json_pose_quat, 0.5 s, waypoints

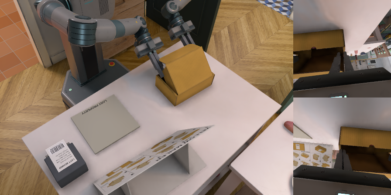R 661 -33 104, 84 -14 -52, 19 98 4, 2. L 684 174 109, 85 -12 -51, 11 99 -4, 14. Base. Camera 1187 -677 1021, -42 43 -80, 69 72 3
{"right": {"position": [0.661, -0.033, 0.104], "rotation": [0.489, 0.092, 0.867, -0.030], "gripper": 0.002}, "left": {"position": [0.684, 0.174, 0.109], "rotation": [0.492, 0.040, 0.868, -0.044], "gripper": 0.014}, "base": [0.000, 0.000, 0.000]}

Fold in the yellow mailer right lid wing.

{"right": {"position": [0.661, -0.034, 0.105], "rotation": [0.493, 0.093, 0.865, -0.032], "gripper": 0.000}, "left": {"position": [0.655, 0.216, 0.149], "rotation": [0.442, 0.148, 0.884, -0.039]}, "base": [0.000, 0.000, 0.001]}
